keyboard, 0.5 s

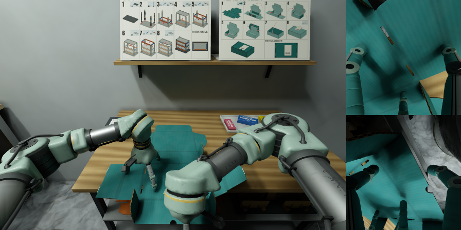R 43 499 250, 8 94 33, -87 22 -44, 103, tips 0 -60 147, 51 30 147, -51 30 147. L -106 505 390, 0 100 0, -100 0 1, 142, tips 0 82 147, 71 -41 146, -71 -41 147. Base. Head 0 31. Camera 519, 0 52 86, 100 0 0

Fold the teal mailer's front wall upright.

R> r26 w20 L> x9 index 0 1 0
